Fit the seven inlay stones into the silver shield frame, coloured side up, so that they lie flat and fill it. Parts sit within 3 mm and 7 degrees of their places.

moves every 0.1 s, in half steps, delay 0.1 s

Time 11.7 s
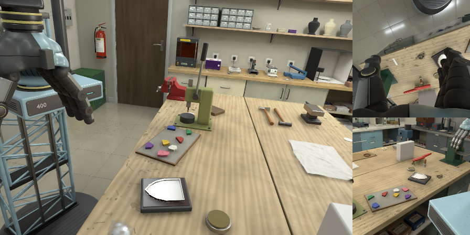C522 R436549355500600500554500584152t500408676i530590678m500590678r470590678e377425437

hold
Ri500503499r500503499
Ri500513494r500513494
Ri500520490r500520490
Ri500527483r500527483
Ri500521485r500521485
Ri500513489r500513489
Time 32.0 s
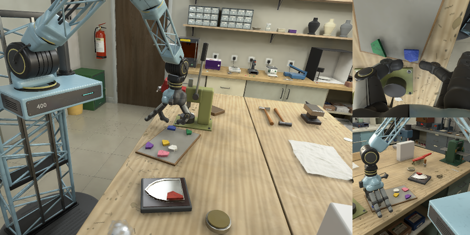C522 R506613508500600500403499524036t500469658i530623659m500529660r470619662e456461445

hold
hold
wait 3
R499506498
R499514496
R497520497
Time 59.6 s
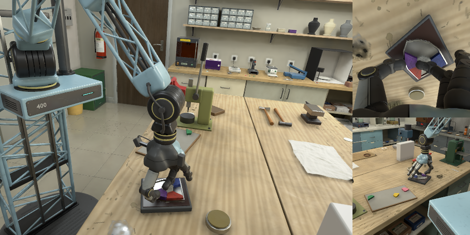C522 R498614385500600500557500582022t500475658i530611667m500521660r470611668e425459406

hold
Rt500498500m500502500
Ri500505496m500503500r500506496
Rt500499500i500509493m500502500r500510493
Ri500510492r500510492
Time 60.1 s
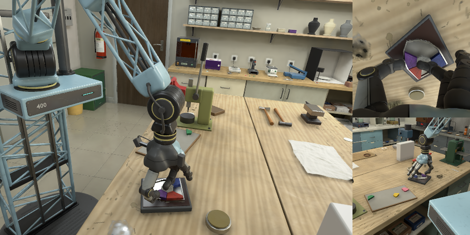C522 R498614385500600500557500582026t500474658i530614665m500523660r470614666e425459406

Ri500508494r500507494
Ri500505496r500505496
Ri500503498
Rt500501500r500502498
hold
hold
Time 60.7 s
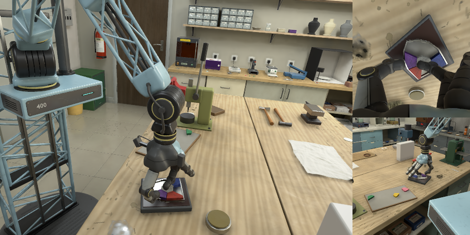C522 R498614385500600500557500582027t500474658i530625657m500524660r470623658e425459406

R501488502t500497500m500503500r500503497
R500478506500498500500t500494500m500506500
R500464518500488500500t500495500
R499458535500478500500
R500458561500468500500
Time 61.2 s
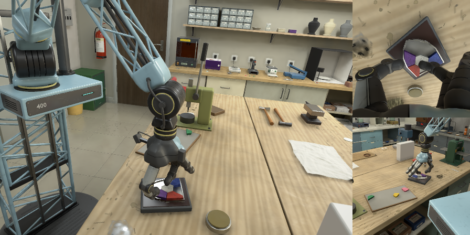C522 R498610387500600500554500584035t500470658i530624657m500528661r470622659e423456408

R502464585500464500500
R502480601500462500500
R502490607501464502500
R500496608503464500500
R500498608503464500500
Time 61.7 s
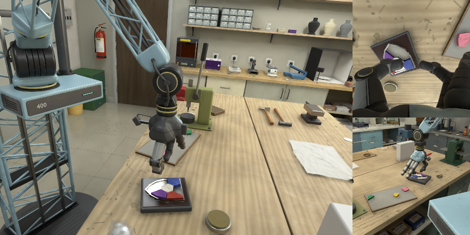C522 R498603408500600500526500596037t500469658i530624657m500530661r470622659e421449416

R500500608500462500500
R502500607500462500500e514492525
R500500608500464500500
R499500606503464500500
R500502608503462500500
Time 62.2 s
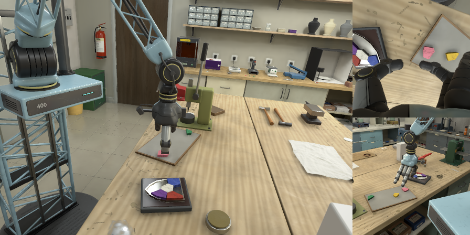C522 R498603435500600499494501600037t500469658i530624657m500530661r470622659e424446424

R500504608503462500500
R499512603500464500500
R500520598500464500500
R500532579500466500500
R501538557503470500500
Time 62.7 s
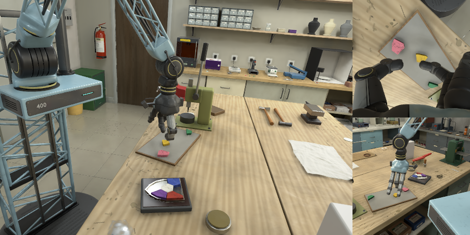C522 R498605461500600500462500593037t500469658i530624657m500530661r470622659e432446432

R499534530503480500500
R499526514502488499500
R500516503
R498508501500498500500
hold
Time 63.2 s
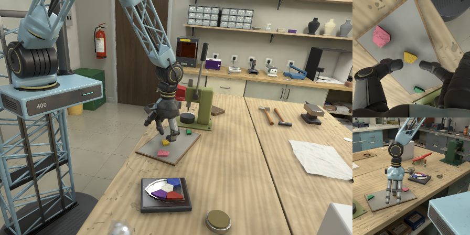C522 R498613469500600500448500585037t500469658i530624657m500530661r470622659e439451434

hold
hold
hold
hold
R499508498
R499516498
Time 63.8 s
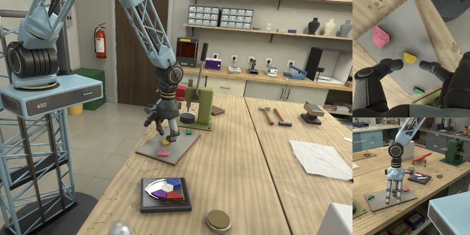C522 R498613469500600500447500585037t500469658i530624657m500530661r470622659e439451434

R499522498
R499520498
R497514500
R498508501
R500504500
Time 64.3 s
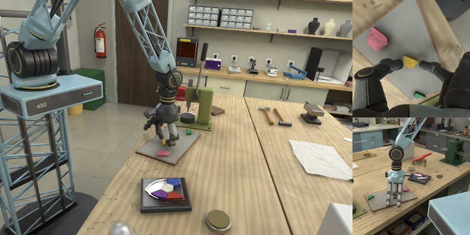C522 R497617469500600500447500585037t500469658i530624657m500530661r470622659e442453434

hold
hold
Rt500503500m500498500r500503497
Rt500507500m500494500
Rt500506500
Rm500494500r500503497
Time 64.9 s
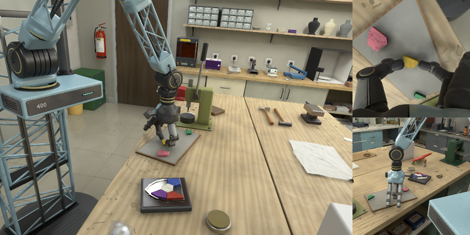C522 R497618469500600500447500585031t500472658i530624657m500527661r470622660e442454434

Rt500499499m500497498
Rt500500498i500497503m500496497r500500499
Ri500495504r500498501
Ri500494505m500497499r500498501
Ri500495504
Ri500494504r500503498
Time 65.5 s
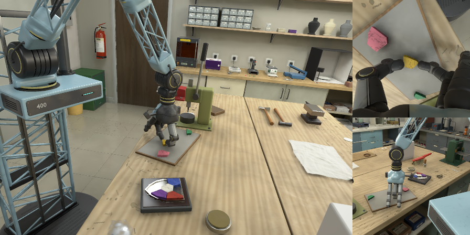C522 R497618469500600500447500585031t500471658i530620661m500526660r470616665e442454434

hold
Ri500495503r500504497
R500494500
R500484497
R499468490500506500500
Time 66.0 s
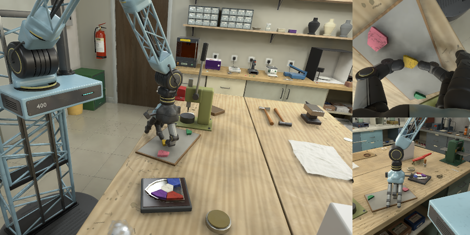C522 R497617469500600500447500585031t500471658i530612666m500526660r470617664e442453434

R499454480500516500500
R500448460500530500500i500499501
R499450435500542500500
R501458415500548500500
R502470404500548500500
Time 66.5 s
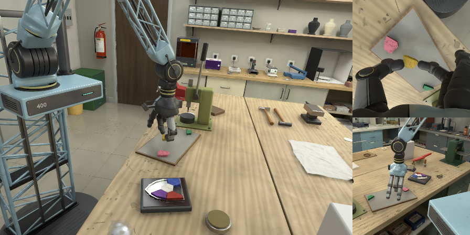C522 R497607461500600500464500593031t500471658i530611667m500526660r470617664e433447432

R501484399498548501500
R499494398498550501500
R501496399500550500500
R499498398500548500500
R499500398498548501500
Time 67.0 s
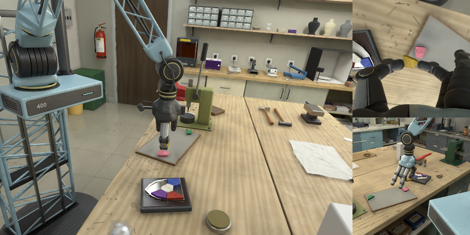C522 R498603436500600500507500600031t500471658i530611668m500526660r470617664e425445426

R499502398498548501500
R501504399497548500500
R498508399499548498500
R499516409499544498500
R498526428500538500500
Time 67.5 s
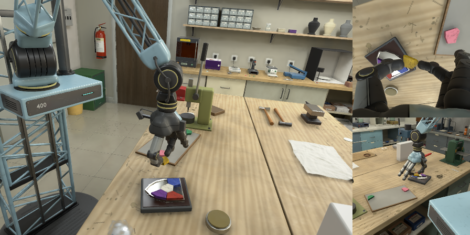C522 R498603411500600500548500588031t500471658i530611668m500526660r470617664e423447420

R499530453498526501500
R500528476498516501500
R499518490497508500500
R500510497
hold
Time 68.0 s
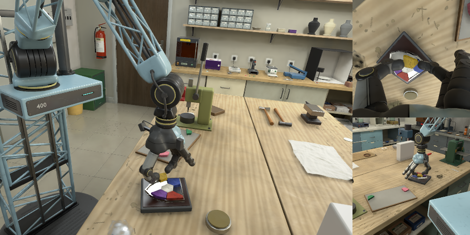C522 R498610399499600500566500575031t500471658i530611668m500526660r470617664e426452415

hold
hold
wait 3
R501504502502498499500
R501506502
R501510502
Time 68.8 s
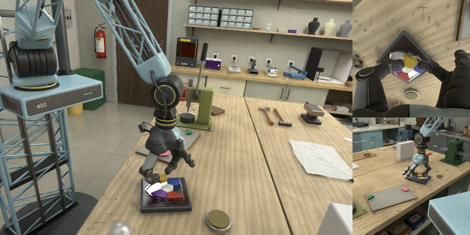C522 R498610399500600500565500576031t500471658i530611668m500526660r470617664e426452415

R501510502
R501508502
R502506499
R502502496
R502502499
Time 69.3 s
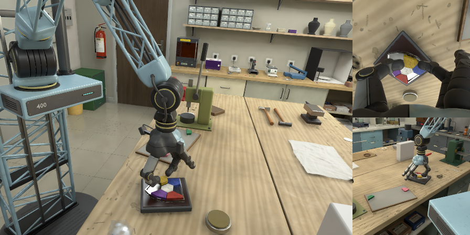C522 R498612400500600500565500576031t500471658i530611668m500526660r470617664e428454414

R502504499
R500506500
R500506500
Rm500498499
Rt500501500m500499500
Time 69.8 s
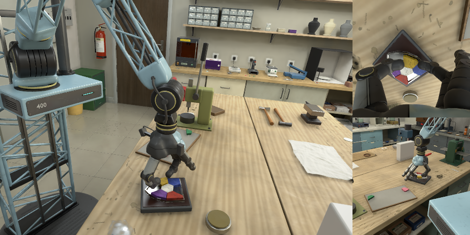C522 R498614399500600500565500576031t500471658i530611668m500526660r470617664e428455414

Rt500499500m500501500
hold
Rt500498500m500502500
Ri500507495m500502500r500504497
Ri500510493r500506495
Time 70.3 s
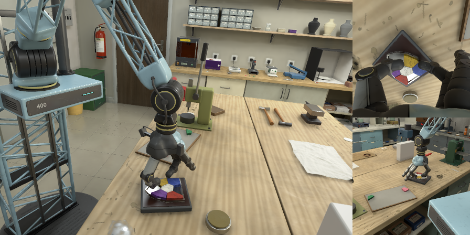C522 R498614399500600500565500576032t500471658i530611668m500526660r470617664e428455414

Ri500510492
Ri500507494r500505496
Rr500503497
Ri500503497
Rr500503497
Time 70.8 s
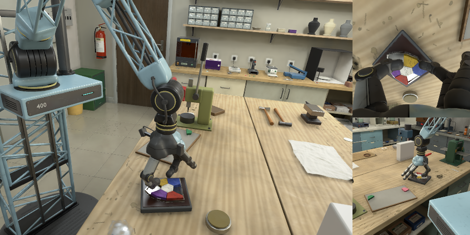C522 R498614399500600500565500576035t500469657i530623658m500528660r470622660e428455414

Rr500504496
hold
R498494501t500504501m500496500r500503497
R500484503t500505501m500495500
R503470510500494500500t500505500m500495500
R508460525500482500500t500504500
R513456546500468500500t500500499i500498502m500497499r500503497
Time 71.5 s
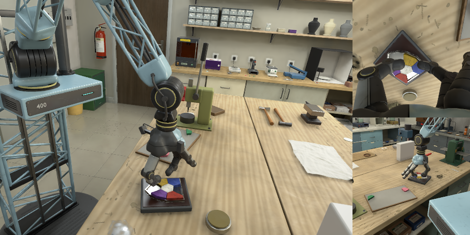C522 R499611400500600500564500577027t500473658i530624657m500524660r470621661e427453415

R521462574500452500500t500499500i500501500m500499500r500504496
R527474593500442500500i500501500m500499500
R532486605500434500500t500501499i500497503m500497499r500503497
R531494610501430502500t500502500i500499500m500501500
R531500613501430502500t500502500m500501500r500503497
